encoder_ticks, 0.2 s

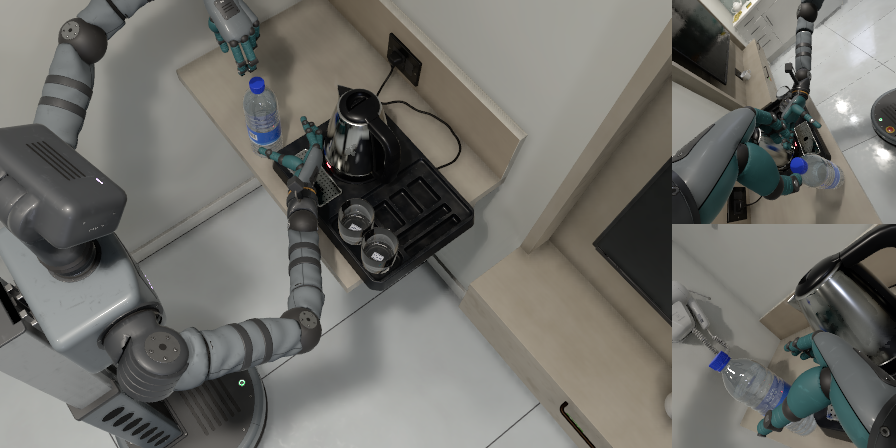R joints 56 15 -87 69 -109 -11 -105, 523 162 977, -5 99 -13, 100 5 1, 96, tips 15 -12 123, 21 104 125, 4 106 125, -13 107 121, -28 103 103. L joints 107 47 -92 49 129 -99 -76, 494 275 1152, 0 0 -100, -6 100 0, 52, tips 15 -14 124, 24 -80 126, 6 -80 125, -10 -40 66, -21 -39 60. Torso joints 777. Camera 148 -522 2193, 25 34 -91, 80 -60 0
2685,2215,1059,2834,805,1919,857,96,15,-12,123,21,104,125,4,106,125,-13,107,121,-28,103,103,3271,2578,1007,2600,3515,918,1185,52,15,-14,124,24,-80,126,6,-80,125,-10,-40,66,-21,-39,60,777

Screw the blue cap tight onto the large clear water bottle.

2691,2230,1051,2848,801,1914,868,96,15,-12,123,21,106,124,4,106,125,-13,107,121,-28,105,103,3271,2578,1007,2599,3515,917,1184,52,15,-13,124,24,-81,126,6,-80,125,-10,-40,66,-22,-39,60,777
